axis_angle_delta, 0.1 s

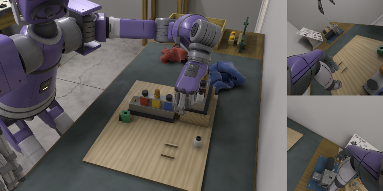R 416 -375 248, 0 0 -100, 100 0 0, 96, tips 15 -12 123, 21 106 124, 4 106 125, -13 107 122. L 554 100 117, 5 0 -100, -8 100 -1, 30, tips 15 -24 125, 23 -69 125, 7 -69 125, -10 -40 66. Base. Camera 790 -486 603, -44 68 -58, 84 55 0

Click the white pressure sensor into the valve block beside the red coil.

right position: 0.0 0.0 0.0; rotation: 0.99 0.12 0.11 0.1
left position: 4.5 -1.5 -2.0; rotation: 0.01 1.00 0.00 1.8; gripper: 3.0; thumb: 0.0 0.0 0.0; index: 0.0 0.0 0.0; middle: 0.0 0.0 0.0; ring: 0.0 0.0 0.0
base: 0.0 0.0 0.0
